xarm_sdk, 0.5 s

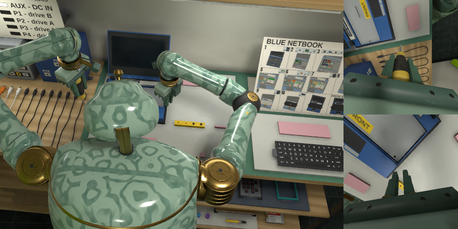R 503 -75 922, 2 2 -100, 82 -57 1, 12. L 417 222 1052, 1 0 -100, -90 43 -1, 29. Base. Camera -246 -124 1842, 60 3 -80, 8 -100 3
right.set_servo_cartesian([502.5, -75.2, 922.0, 179.6, -1.4, 54.9])
right.set_gripper_position(93)
left.set_servo_cartesian([417.0, 222.0, 1052.4, -179.4, 0.1, -115.2])
left.set_gripper_position(223)
base.move(0.0, 0.0, 0.0)

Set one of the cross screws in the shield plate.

right.set_servo_cartesian([462.0, -172.6, 911.0, 179.8, -0.5, 30.5])
left.set_servo_cartesian([417.0, 221.7, 1052.7, -179.4, 0.2, -115.2])
left.set_gripper_position(2)
base.move(-0.1, -0.1, 0.0)
